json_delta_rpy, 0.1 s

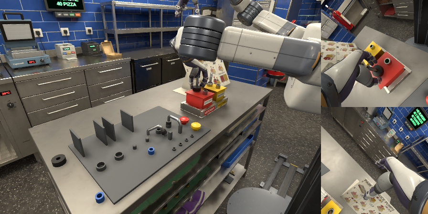R 623 -125 445, 0 0 -100, 100 0 0, 96, tips 15 -12 123, 21 106 124, 4 106 125, -13 107 122, -28 104 102. L 488 15 137, 1 2 -100, 52 85 2, 47, tips 15 -16 124, 24 -78 125, 6 -78 125, -10 -40 65, -21 -39 59. Base. Camera 233 792 421, 46 -77 -45, -86 -51 0

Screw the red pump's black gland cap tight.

{"left": {"position": {"x": 0.0, "y": -0.3, "z": -2.2}, "rotation": {"roll": 0.0, "pitch": 0.0, "yaw": 10.1}, "grip": 0.39, "thumb": {"thumb_x": 0.1, "thumb_y": -1.4, "thumb_z": 0.0}, "index": {"index_x": 0.0, "index_y": 1.5, "index_z": 0.0}, "middle": {"middle_x": 0.0, "middle_y": 1.4, "middle_z": 0.0}}}
